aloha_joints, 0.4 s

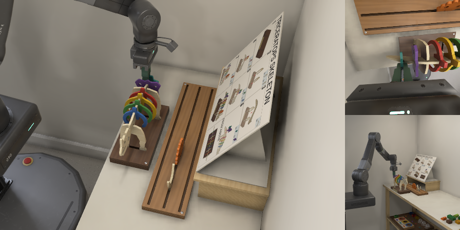R joints -42 42 82 -6 60 41, 501 278 136, 2 -11 -99, 7 -99 11, 5. Torso joints 419. Camera 880 -601 1072, -20 62 -76, 95 32 0
[-0.726, 0.731, 1.424, -0.106, 1.050, 0.716, 0.05, 0.419]

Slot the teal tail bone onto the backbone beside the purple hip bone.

[-0.721, 0.741, 1.436, -0.101, 1.021, 0.711, 0.00, 0.419]
